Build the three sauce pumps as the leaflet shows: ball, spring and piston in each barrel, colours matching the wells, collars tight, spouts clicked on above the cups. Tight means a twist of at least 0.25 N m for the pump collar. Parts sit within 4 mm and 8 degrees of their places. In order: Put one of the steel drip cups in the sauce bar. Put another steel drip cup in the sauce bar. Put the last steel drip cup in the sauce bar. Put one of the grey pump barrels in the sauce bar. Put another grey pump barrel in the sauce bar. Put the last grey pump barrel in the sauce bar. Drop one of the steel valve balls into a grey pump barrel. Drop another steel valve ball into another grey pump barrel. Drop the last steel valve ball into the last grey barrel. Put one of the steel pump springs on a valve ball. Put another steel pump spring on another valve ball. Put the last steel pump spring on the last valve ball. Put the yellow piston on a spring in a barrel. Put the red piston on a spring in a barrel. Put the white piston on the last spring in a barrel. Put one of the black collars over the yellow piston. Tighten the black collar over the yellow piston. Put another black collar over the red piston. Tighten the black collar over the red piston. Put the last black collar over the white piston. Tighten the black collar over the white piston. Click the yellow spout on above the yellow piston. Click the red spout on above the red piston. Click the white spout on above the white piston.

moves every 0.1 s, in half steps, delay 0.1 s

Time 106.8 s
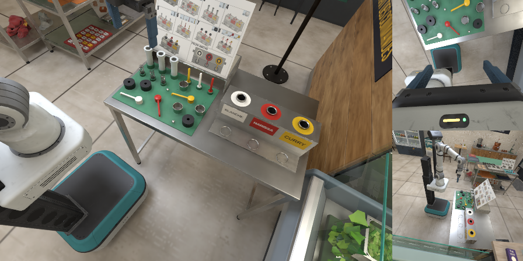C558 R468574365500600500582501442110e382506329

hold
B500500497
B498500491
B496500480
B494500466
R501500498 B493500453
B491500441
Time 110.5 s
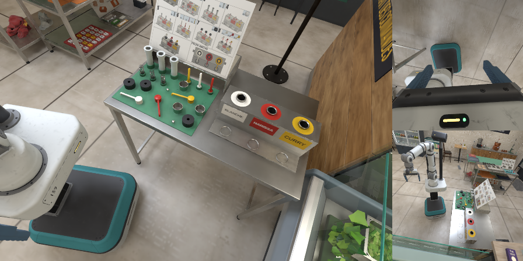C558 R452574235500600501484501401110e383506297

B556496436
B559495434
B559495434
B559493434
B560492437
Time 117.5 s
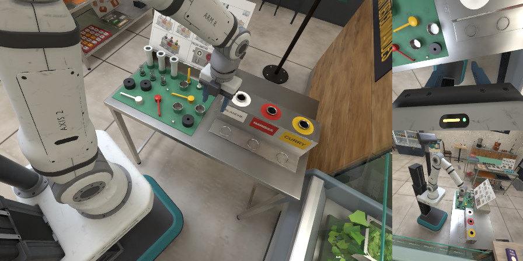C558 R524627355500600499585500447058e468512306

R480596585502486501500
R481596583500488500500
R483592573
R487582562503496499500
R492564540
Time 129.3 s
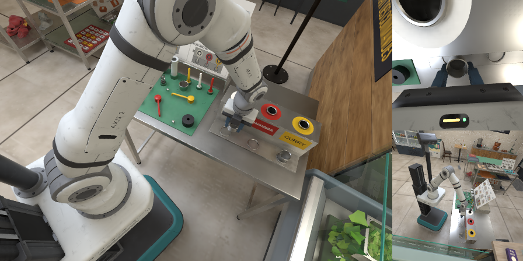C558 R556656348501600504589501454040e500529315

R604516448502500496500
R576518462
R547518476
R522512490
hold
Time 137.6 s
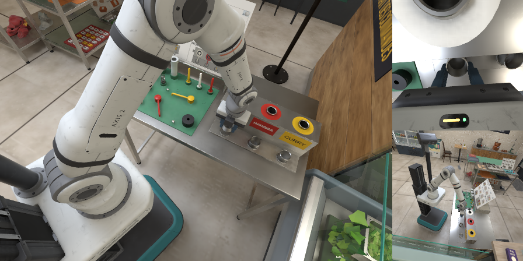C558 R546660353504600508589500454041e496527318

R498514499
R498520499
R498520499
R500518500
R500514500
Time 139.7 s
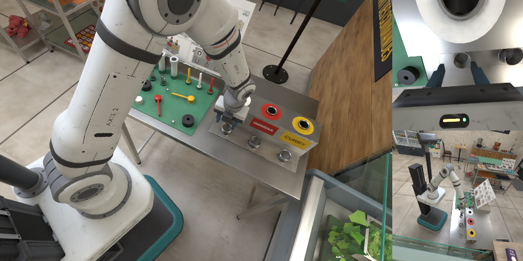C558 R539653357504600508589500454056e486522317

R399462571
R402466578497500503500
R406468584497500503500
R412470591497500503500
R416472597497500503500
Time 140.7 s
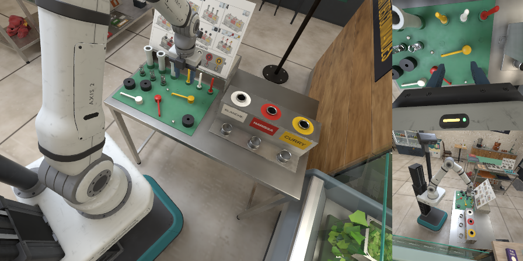C558 R497637402502600501589499454056e465522335

R459486619
R469494611499500502500
R477502597
R487512568
R492518540
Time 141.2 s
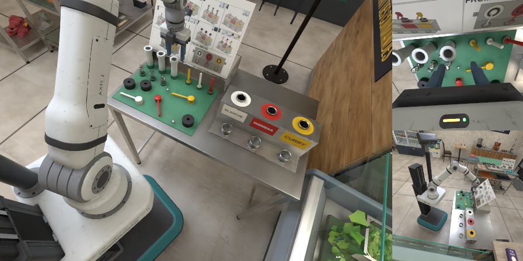C558 R488635429500600499589499454056e464533351

R498514516
hold
hold
hold
hold
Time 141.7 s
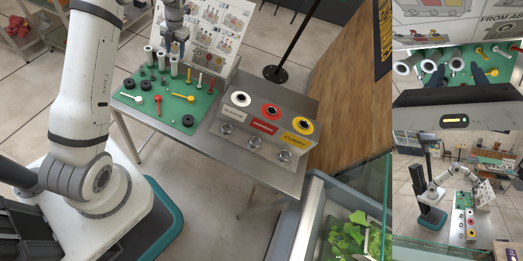C558 R487638432500600500589500454056e464535353

R495514496
R492528494
R491538496
R496534498500500500460
R500522500500500500460
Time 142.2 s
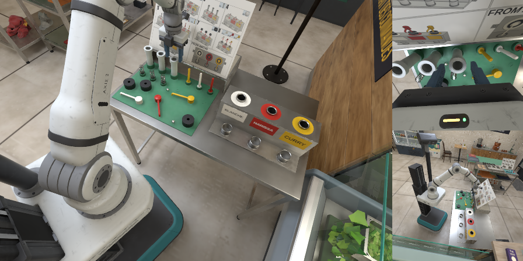C558 R486644431500600500589500454056e464537354

R501508498500500500460
R500500500500500500460
R500498500500500500460
hold
R500496500
R499478497
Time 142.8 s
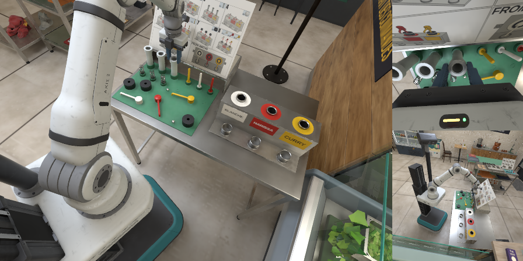C558 R486645431500600500589500454039e464537355

R501454498
R503430497
R509416495
R525408482
R546408467
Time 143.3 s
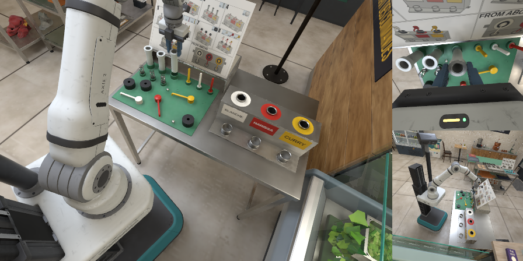C558 R487631431500600500589500454039e463531348

R571418449
R586432438
R598448432
R604458428
R606468427
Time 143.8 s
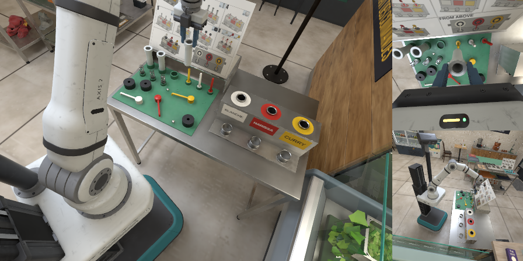C558 R507613417500600500589500454039e470524336

R605476425
R605482425
R608486424
R610490424
R610492424
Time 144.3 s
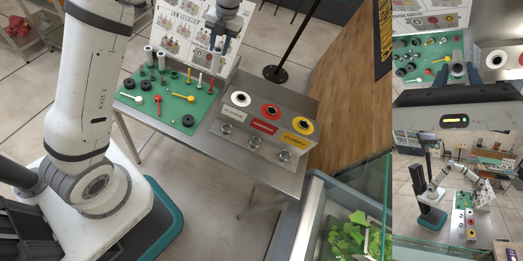C558 R534608398500600500589500454039e479523327

R607494425
R607496425
R608498424
R610498424
R610498424
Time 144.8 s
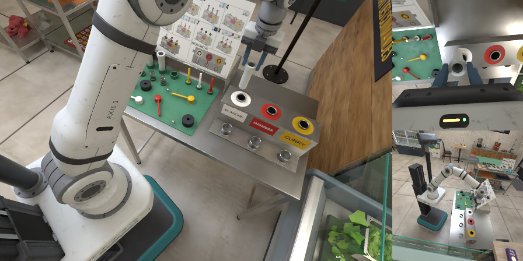C558 R562607380500600500589500454039e492527322

R608498424
R608500424
R609500426
R609500426
R607502425
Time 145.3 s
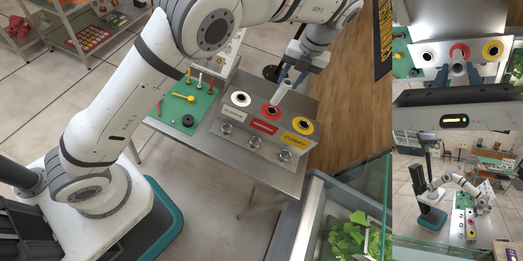C558 R590607361500600500589500454039e509538317

R598502430
R586504440
R561506458
R539508473
R518504488
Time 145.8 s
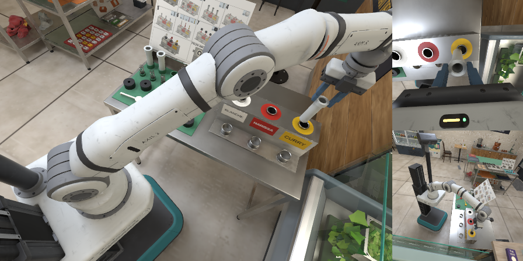C558 R611608347500600500589500454039e524553314

R507502494
hold
hold
hold
R498510504499500502500
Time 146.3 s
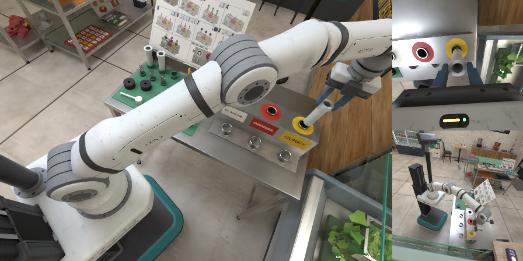C558 R612608346500600500589500454039e524554314

R497520507
R498532506
R499540502
R498558499
R500578500
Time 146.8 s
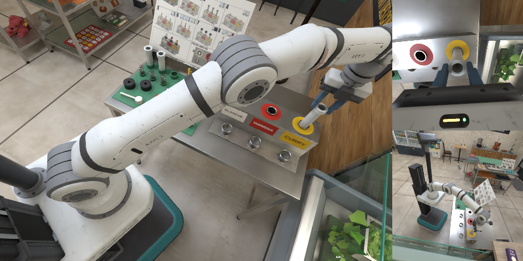C558 R612617346500600500589500454039e524555314

R500586500
R500580500
R498560499
R500540500
R500518500
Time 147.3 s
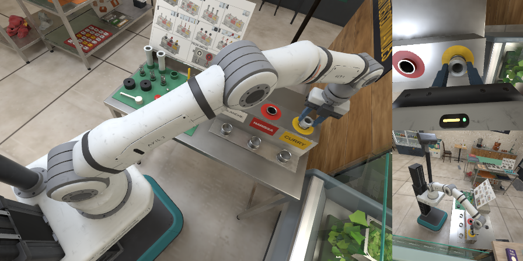C558 R612635347499600500589500454039e526558315

R500506500
hold
hold
R500500500500500500513
hold
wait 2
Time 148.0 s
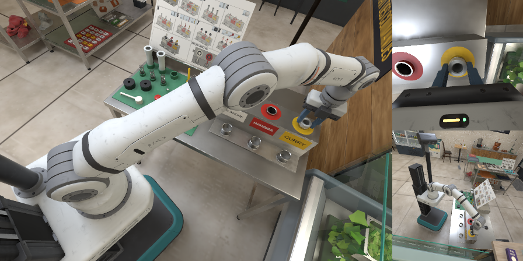C558 R612636347500600500589500454043e526558315

hold
hold
R498490499
R498474499
R491464505
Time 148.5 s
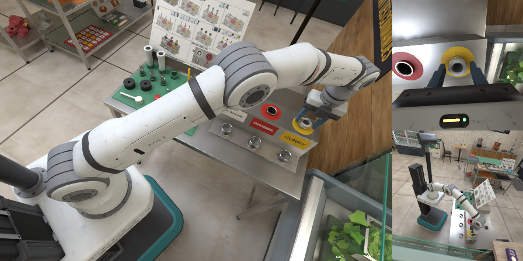C558 R612634347500600500589500454052e526557315

R476466516
R451476534500500500503
R421482554
R400488569
R389492575
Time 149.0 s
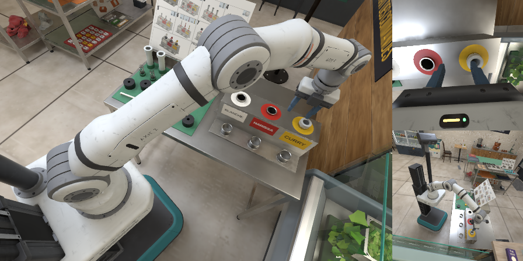C558 R597628356500600500589500454055e516545318

R386496576
R386498576
R386500576
R388500577
R388502577
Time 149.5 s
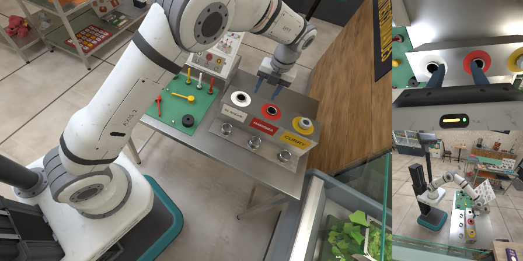C558 R569628375500600500589500454055e499533325

R388502577
R386502576
R386502576
R386502576
R388504577
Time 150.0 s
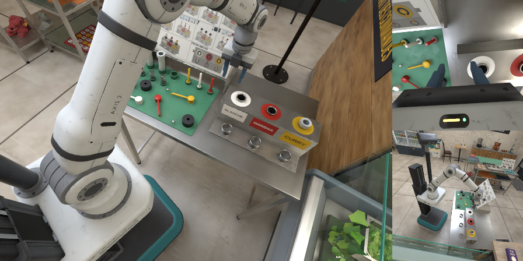C558 R540628394500600499589500454055e485528332

R388504577
R388504577
R388506577
R388506577502500501500
R388508577
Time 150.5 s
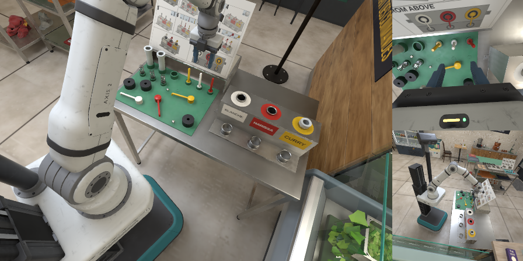C558 R512630413500600499589500454055e473528340

R388508577
R388512577
R388514577
R394516573
R403520566
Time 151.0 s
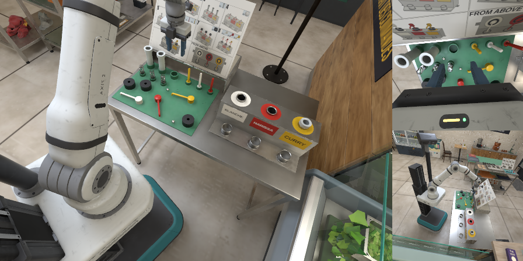C558 R483633432500600500589500454055e462533351

R425524551
R449524533
R473518517
hold
hold
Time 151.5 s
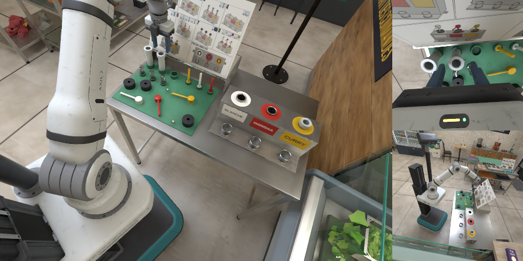C558 R471638440500600500589500454055e457538357

hold
R500500500
R500502500
R496516498
R493528495
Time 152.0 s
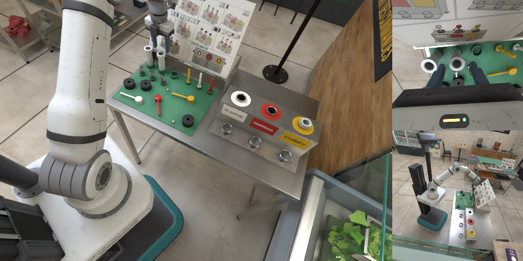C558 R471639440500600500589500454055e457538357

R493538495
R497534497500500500460
R498522499500500500460
R500508500500500500460
R500500500500500500460
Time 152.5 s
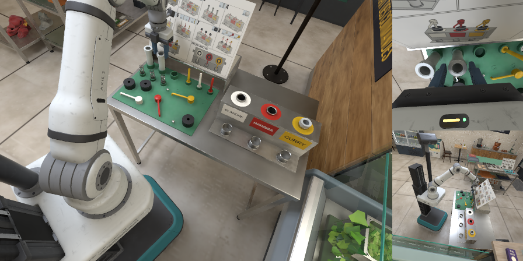C558 R470645439500600500589500454040e457540359

R500500500500500500460
hold
R500496500
R500476500
R501452498
R506432496
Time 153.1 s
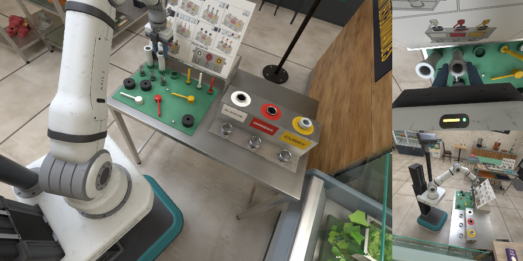C558 R470643439500600500589500454039e457538358

R515426489
R543426470
R569430449
R594438431
R604448426
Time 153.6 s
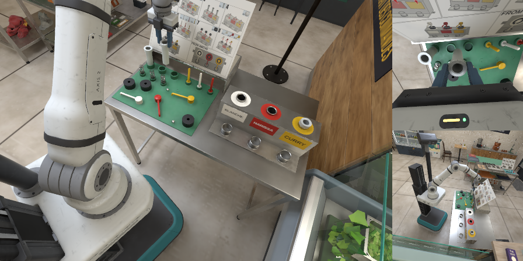C558 R481625432499600500589501454039e461529347

R608458422
R611464421
R612468419
R614472420
R614474420
